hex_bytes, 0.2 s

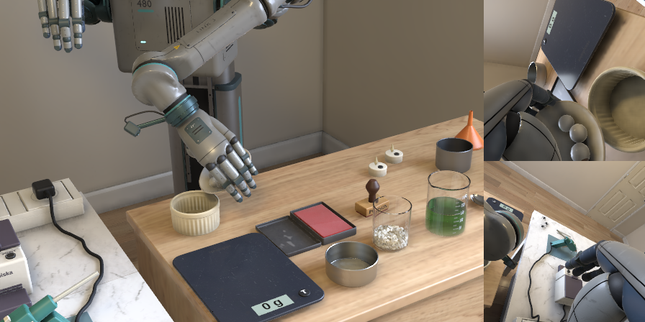R -303 346 1237, 0 100 0, 11 0 -99, 93, tips 15 -10 122, 21 103 119, 4 105 123, -13 105 119, -28 101 98. L -55 601 1154, 37 86 35, -51 -13 85, 93, tips 15 17 120, 22 -103 119, 4 -101 124, -12 -99 120, -28 -97 101. Camera 680, -2 44 90, 100 4 0

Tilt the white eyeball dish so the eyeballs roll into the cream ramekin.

8008008008008008000008008008008008008008008008008008008008008008008008087EA7F86BD7CC0C9814807809800800800800800800800800800800800800
